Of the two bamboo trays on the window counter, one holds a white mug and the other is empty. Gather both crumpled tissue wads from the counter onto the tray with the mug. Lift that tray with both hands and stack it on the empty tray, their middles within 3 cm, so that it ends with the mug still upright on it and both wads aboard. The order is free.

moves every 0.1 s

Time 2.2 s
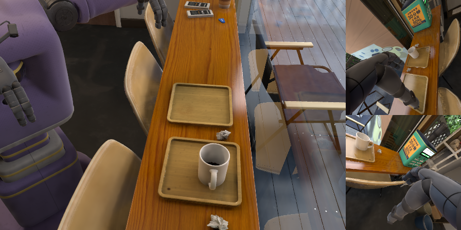C542 R411607374499600500563501422082t517489604i526592607m507592607e342572340 L482592454500600500437500578082t517511604i526408607m507408607e468597528

R498499500 L498498500
hold
hold
L499499501
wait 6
L499498501
hold
hold
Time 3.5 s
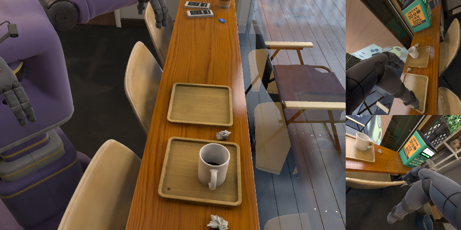C542 R411607374499600500563501422082t517489604i526592607m507592607e342572340 L482592455500600500437500578082t517511604i526408607m507408607e468598528

L498499501
hold
L500500497500499499500t500491501i500509500m500509500
L503504487499498499500t500489501i500512500m500512500
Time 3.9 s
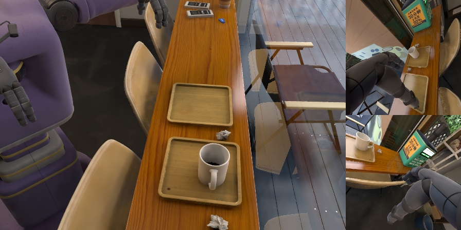C542 R411607374499600500563501422082t517489604i526592607m507592607e342572340 L483592454501600500436500577082t517509605i526410607m507410607e468598528

L506509477498497498500t500493501i500511500m500511500e501488497
L511513466498495497500t500495500i500504500m500504500e525525459
Re501501500 L513516459498495497500t500496500i500501500e512491480
L517516446496493497500t500488501i500507500m500503500
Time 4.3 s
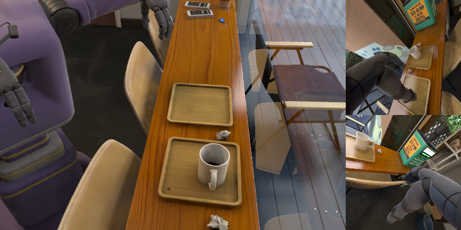C542 R412608374499600500563501422082t517489604i526592607m507592607e342573340 L486596447503600500433502574064t517499606i526420607m507420607e468595527

L520524429494492495500t500497500i500503500m500501500
L525541414494492496500t500502500i500501500m500501500
L529545403493491496500
L527547402492491496500i500499500
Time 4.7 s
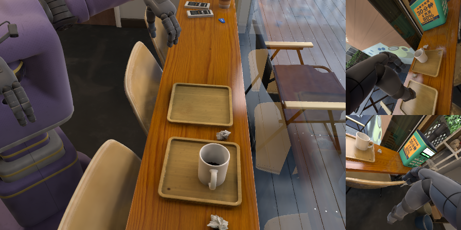C542 R412607374499600500563501422082t517489604i526592607m507592607e342572340 L493599433509600498427508568059t517497606i526422607m507422607e473589518

L523546407492492496500
L520539422494493496500
L516525446496494496500
L514517458497494496500
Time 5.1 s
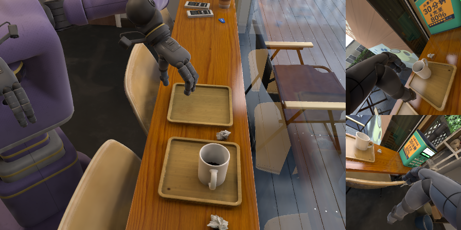C542 R412607374499600500563501422082t517489604i526592607m507592607e342572340 L502615401516598491421518559061t517498606i526422607m507422607e481590494

L514519457497494496500
R499499500 L515519455497494496500
L515518455497493496500
L515517456497493496500
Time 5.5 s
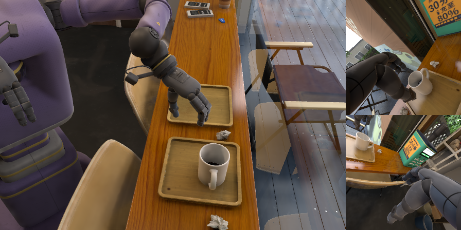C542 R412607374499600500563501422082t517489604i526592607m507592607e342572340 L509624381522597489417524551061t517498606i526422607m507422607e481590475

L515517456497494496500
L515517456497494496500
L515517457497494496500
L515517458497494497500
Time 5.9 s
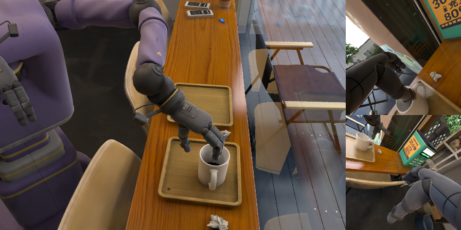C542 R412607374499600500563501422082t517489604i526592607m507592607e342571340 L516632362528595488415530543061t517498606i526422607m507422607e476589453

Re499502499 L514514461497494497500
L513513466501493498500
L511506464501492497500
L511512462
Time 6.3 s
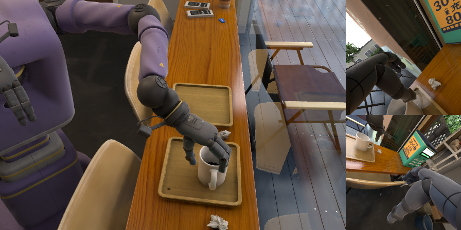C542 R411607375499600500563500422082t517489604i526592607m507592607e342571340 L518634358529594482416534542061t517498606i526422607m507422607e476592451

hold
hold
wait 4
L499498501500500500500
hold
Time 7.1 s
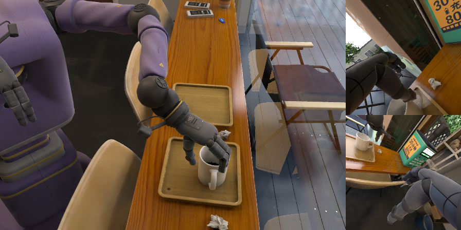C542 R412607374499600500563501422082t517489604i526592607m507592607e342571340 L518634358529594482416534542061t517498606i526422607m507422607e476592451

hold
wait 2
L496497511500500499500
L494495523500501498500e506488521
L492492536499502498500e508480533
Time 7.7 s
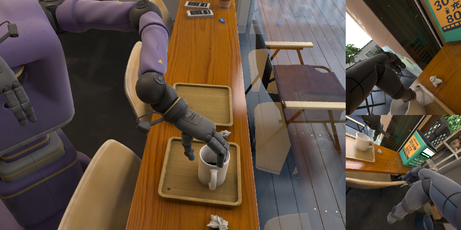C542 R412607374499600500563501422082t517489604i526592607m507592607e342571340 L517634362530594482416535542061t517498606i526422607m507422607e477590456

L490491545499502498500e507477544
L489491550500502498500e505480546
L489490551500502498500e504489548
L489491550500502498500
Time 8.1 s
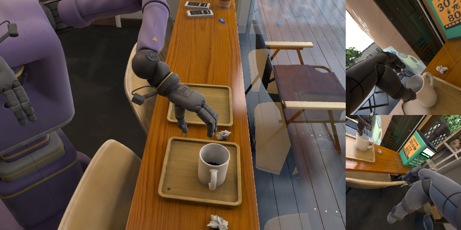C542 R411607374499600500563501422082t517489604i526592607m507592607e342571340 L513630383532592480419538544061t517498606i526422607m507422607e480582477

L490491550500503498500
L489491550500503498500
L489490549499502498500
L489490549499502497500
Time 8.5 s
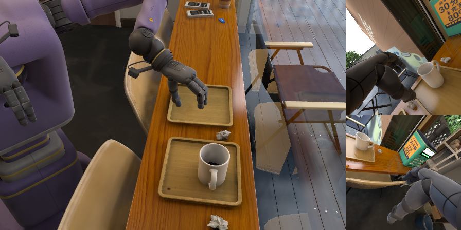C542 R412607375499600500563501422082t517489604i526592607m507592607e342571340 L509626404534591477422541547061t517498606i526422607m507422607e479586501

L489490549500503497500
L489490548500503498500
L490491546500502498500
L492492537499502498500
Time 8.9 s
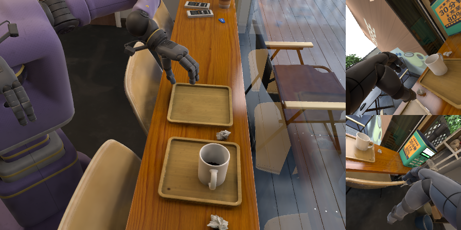C542 R412607375499600500563501422082t517489604i526592607m507592607e342572340 L505623423537590475425544549061t517498606i526422607m507422607e470600524

L494494525
L496496512
hold
hold
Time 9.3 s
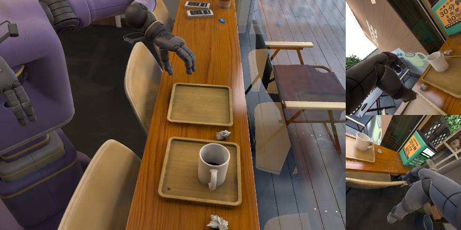C542 R412607374499600500563501422082t517489604i526592607m507592607e342572340 L503622432537589474426545550061t517498606i526422607m507422607e466607530

L499499501
hold
hold
L499498500
L500498501
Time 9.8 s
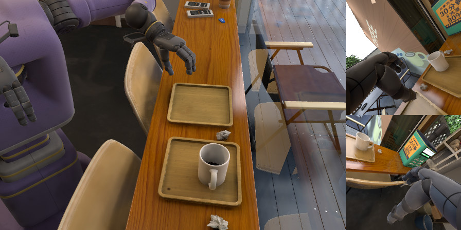C542 R412607375499600500563501422082t517489604i526592607m507592607e342572340 L503622432537589474426545550061t517498606i526422607m507422607e466607530

L502499502500498500500
L505499504500497500500
L507500505500497501500
L508501506499496501500
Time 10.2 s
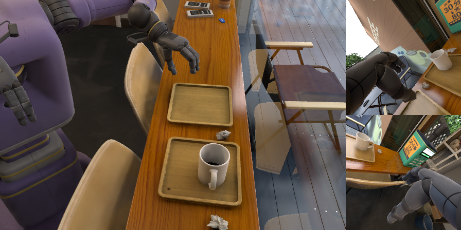C542 R412607375499600500563501422082t517489604i526592607m507592607e342572340 L506622434537590476424545547061t517498606i526422607m507422607e466607530

L510501507499496501500
L511502508499495502500e500505498
L512503509499494502500e500509499
L514504509499494502500e500509499
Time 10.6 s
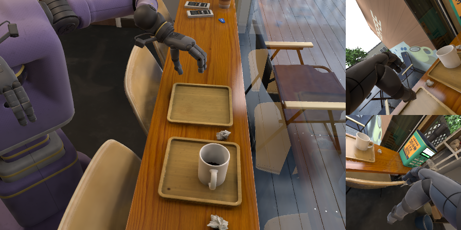C542 R412607374499600500563501422082t517489604i526592607m507592607e342572340 L512625437537590477419543540061t517498606i526422607m507422607e465610531

L514505509499494503500e501506497
L514506510499493504500e501506498
L514507509498493504500e501508497
L515509508498494504500e501509496
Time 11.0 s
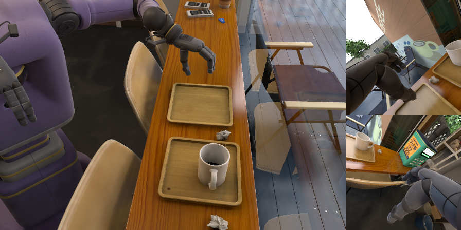C542 R412607374499600500563501422082t517489604i526592607m507592607e342572340 L519628441533592478413539531061t517498606i526422607m507422607e465615530

L515510507499494504500e502509495
L513511506499493504500e503509493
L512512505499494505500e504509491
L512512503499494505500e504509492
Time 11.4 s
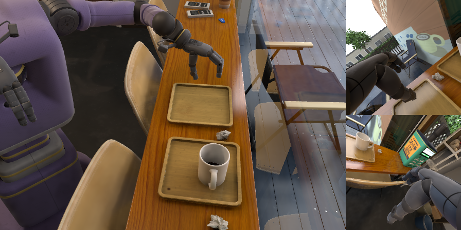C542 R412607374499600500563501422082t517489604i526592607m507592607e342572340 L525634443528594480408532522061t517498606i526422607m507422607e466620527

L511513500499495505500e505509489
L510513497499496505500e506509487
L509513495499496505500e506509486
L508513493500496505500e507509484
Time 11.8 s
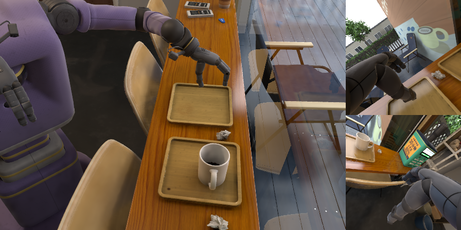C542 R412607374499600500563501422082t517489604i526592607m507592607e342572340 L530641441522596480404525515061t517498606i526422607m507422607e468624522

L507512491500497505500
L506511489501498504500
L506509487501498504500e508506480
L505507484501499503500e509503479
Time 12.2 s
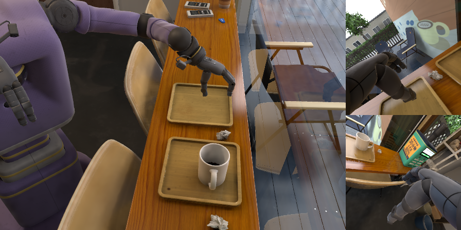C542 R412607374499600500563501422082t517489604i526592607m507592607e342571340 L533647436516597482402518512061t517498606i526422607m507422607e471627515

L504505484501499503500e509503479
L503504483502500502500e508503479
L503501483502500502500e508500478
L503499483502500501500e508498479
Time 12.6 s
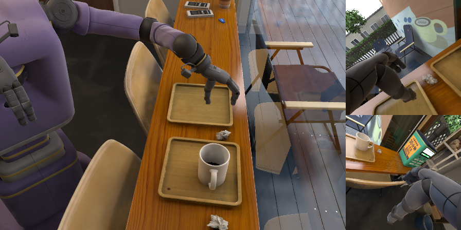C542 R412607374499600500563501422082t517489604i526592607m507592607e342571340 L535648428512598485402514512061t517498606i526422607m507422607e474627506

L503498484503500500500e508497479
L502497484503500500500e507496480
L502494485503500500500e506494481
L502493487503500499500e506494482
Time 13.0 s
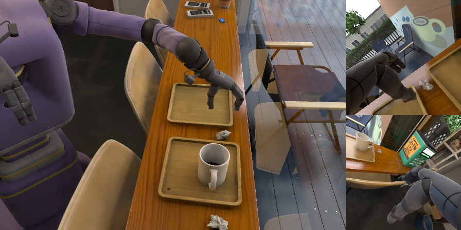C542 R412607375499600500563501422082t517489604i526592607m507592607e342571340 L537647421512599490402514513061t517498606i526422607m507422607e478625499

L503492488503500499500e505494483
L503492489503500499500e505492485
L502491491502500498500e504493486
L501492492502499498500e503495488
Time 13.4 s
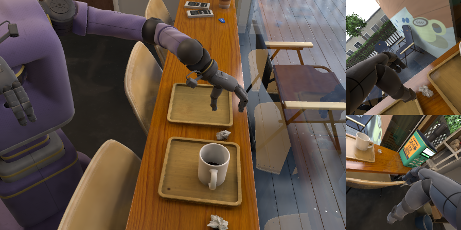C542 R412607374499600500563501422082t517489604i526592607m507592607e342572340 L538645417515599494402515514061t517498606i526422607m507422607e480621493

L501492493502500498500e503494488
L501492495502500499500e502495491
L501493496501500499500e502495491
L500494497501500499500e502497492
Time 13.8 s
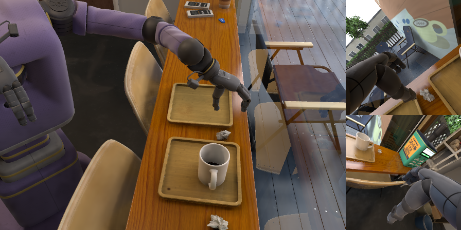C542 R412607375499600500563501422082t517489604i526592607m507592607e342571340 L539642414516599497402517514061t517498606i526422607m507422607e481619489

L500495498e501498494
Le501499495
L499497500500500499500
hold
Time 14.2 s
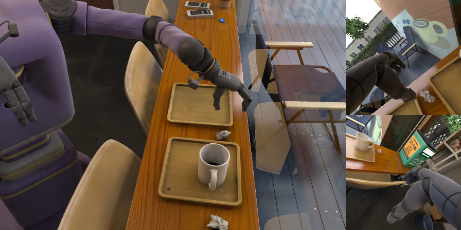C542 R412607374499600500563501422082t517489604i526592607m507592607e342572340 L540642414517598497403517514061t517498606i526422607m507422607e481618489

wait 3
L498497500
L497496501
hold
hold
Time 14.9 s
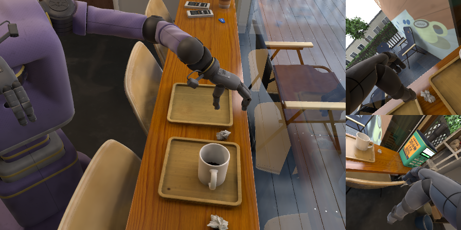C542 R412607375499600500563501422082t517489604i526592607m507592607e342572340 L539641414517598497403518514061t517498606i526422607m507422607e481618489

hold
R499500500 L498500500
R499505499e502508497 L499505499e500515492
R499514499e505518495 L499514499501500500500e500532489
R500522498501500500500e507525492 L500524499e500542488
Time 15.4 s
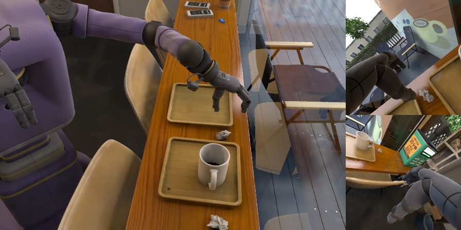C542 R412610374499600500563501422082t517489604i526592607m507592607e343575339 L539645414517599498402517514061t517498606i526422607m507422607e481624487

R500525499e508526492 L500525499e499543490
R498522501500500500500e508523493 L498520501e500538492
R497519502e508522494 L498518501e501536492
R498517501e508522494 L498516501e501536490
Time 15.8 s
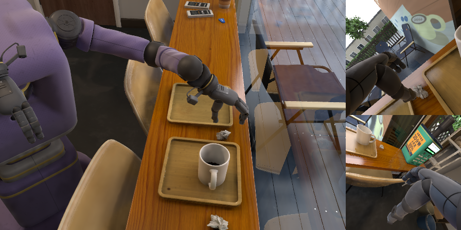C542 R412621374499600501563501422082t517489604i526592607m507592607e346585336 L540655414517599498402517514061t517498606i526422607m507422607e481642484

R498512501e508519495 L498511501e501535488
R497504502499500500500e505511497 L498501501499500499500e499525488
R497499502 Le498512492
hold
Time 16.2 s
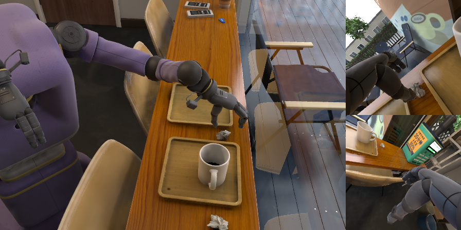C542 R412624374499600500563501422082t517489604i526592607m507592607e348590335 L539658414517598497402518513061t517498606i526422607m507422607e481652481

hold
hold
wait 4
L499498501
hold
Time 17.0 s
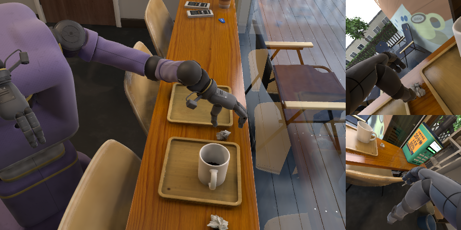C542 R412624374499600500563501422082t517489604i526592607m507592607e348590335 L539658414517598497402517513061t517498606i526422607m507422607e480652481

hold
Le503494502
Le506486507
Le506482509
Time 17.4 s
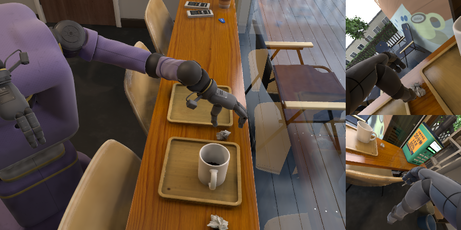C542 R412625374499600500563501422082t517489604i526592607m507592607e348590335 L539659414517598498402517513061t517498606i526422607m507422607e482649483

L498498500500500500500e506481508
Le505481507
Le504483506
L499498501e504483505
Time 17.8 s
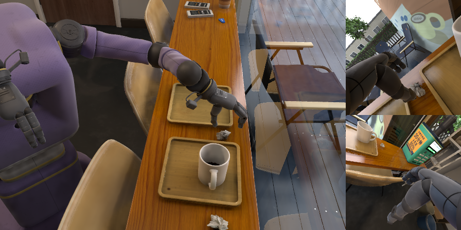C542 R412624374499600500563501422082t517489604i526592607m507592607e348590335 L539658414518598498403518514061t517498606i526422607m507422607e484641488

Le504484504
Le503485503
L498498501e502487503
Le502490500
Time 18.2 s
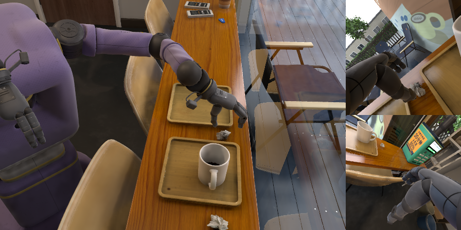C542 R412624374499600500563501422082t517489604i526592607m507592607e348590335 L539658414518598498403518514061t517498606i526422607m507422607e485634491

L498499500500500501500
L499498500
hold
hold
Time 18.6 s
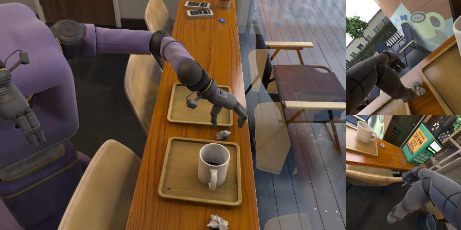C542 R412624374499600500563501422082t517489604i526592607m507592607e348590335 L539658414517599498402517514061t517498606i526422607m507422607e485633491

hold
L498506500t500490500i500512500m500512500
L498513500500500499500
L499521501t500490500i500512500m500512500
